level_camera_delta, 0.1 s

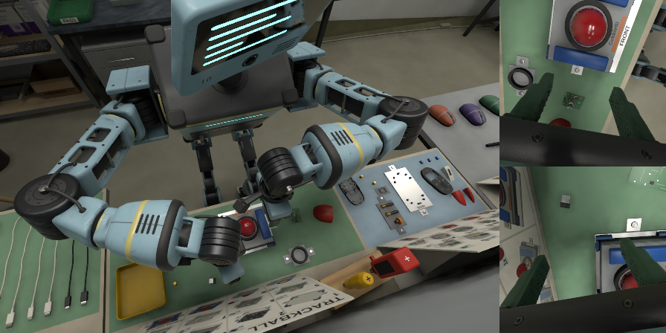R -42 639 108, 0 100 0, -43 0 90, 86. L 65 593 230, -1 100 1, -29 -2 96, 68. Base. Camera 727, 2 85 52, 100 -3 0

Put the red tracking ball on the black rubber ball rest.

R491514496499514499500 L461514494500500501500 B500500500
